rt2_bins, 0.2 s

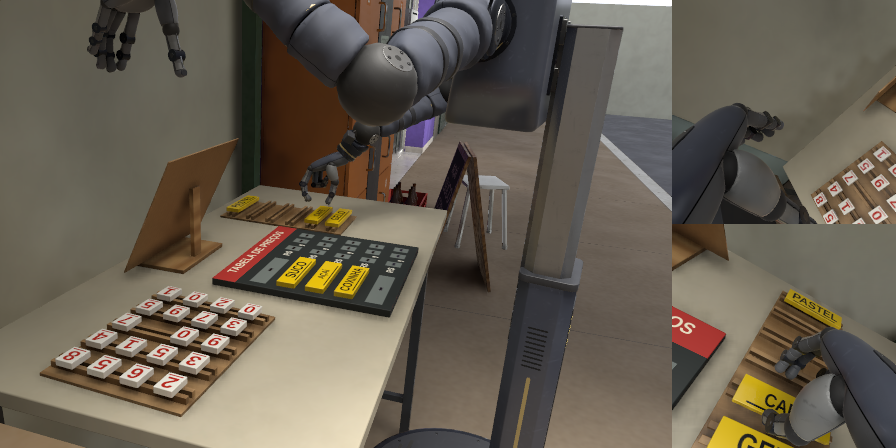R 504 -124 928, -3 22 -97, 99 17 1, 42, tips 15 19 124, 23 75 125, 7 75 125, -10 40 66, -22 39 59. L 435 554 1292, 0 0 -100, -100 0 0, 96, tips 15 12 123, 21 -106 124, 4 -106 125, -13 -107 122, -28 -104 102. Base. Camera -164 1169 1344, 41 -86 -32, -89 -44 6

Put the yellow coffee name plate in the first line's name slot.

0 132 113 115 128 130 128 144 128 128 128 128 128 128 128 128 128 128 128 128 128 128 128 128 128 128 128 128 128 0 128 128 128 128 128 128 128 128 128 128 128 128 128 128 128 128 128 128
